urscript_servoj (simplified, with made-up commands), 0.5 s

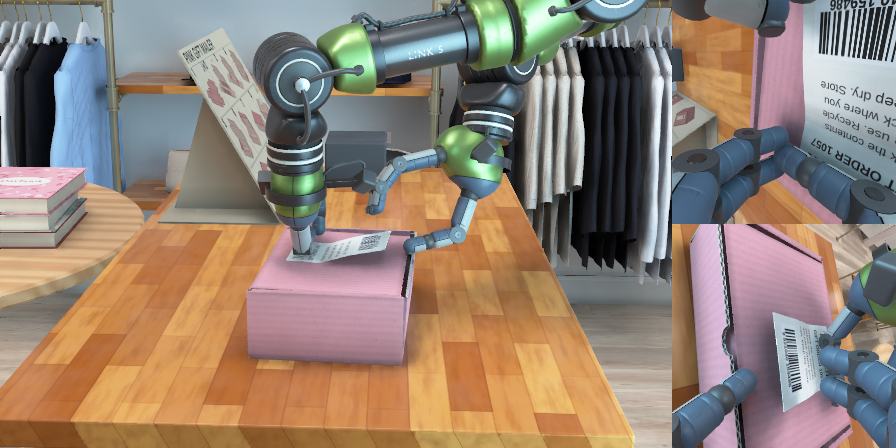R joints -70 13 63 9 -57 34, 310 324 107, 54 60 -59, 65 14 74, 43, tips 0 -28 145, 12 33 147, -12 33 147. L joints 36 2 78 8 -82 -110, 421 331 89, 22 -71 -67, -20 63 -75, 0, tips 0 2 142, 12 -6 146, -12 -5 147. Torso joints 815. Base. Camera -68 1387 422, 38 -89 -27, -92 -40 0
right: servoj([-1.2184, 0.2345, 1.1037, 0.1551, -0.9909, 0.5977])
right: rq_move(167)
right: set_thumb([0.000, -0.028, 0.145])
right: set_index([0.012, 0.033, 0.147])
right: set_middle([-0.012, 0.033, 0.147])
left: servoj([0.6313, 0.0291, 1.3613, 0.1370, -1.4392, -1.9173])
left: rq_move(255)
left: set_thumb([0.000, 0.002, 0.142])
left: set_index([0.012, -0.006, 0.146])
left: set_middle([-0.012, -0.005, 0.147])
set_torso([0.815])
set_base([0.000, 0.000, 0.0000])

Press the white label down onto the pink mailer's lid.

right: servoj([-1.1271, -0.1299, 1.6052, 0.1742, -1.1489, 0.5228])
right: rq_move(151)
right: set_thumb([0.000, -0.034, 0.145])
left: servoj([0.6807, -0.0586, 1.4322, 0.1620, -1.4401, -1.9839])
left: set_thumb([0.000, 0.006, 0.143])
left: set_index([0.012, -0.004, 0.146])
left: set_middle([-0.012, -0.004, 0.146])
set_base([0.000, 0.000, -0.0005])
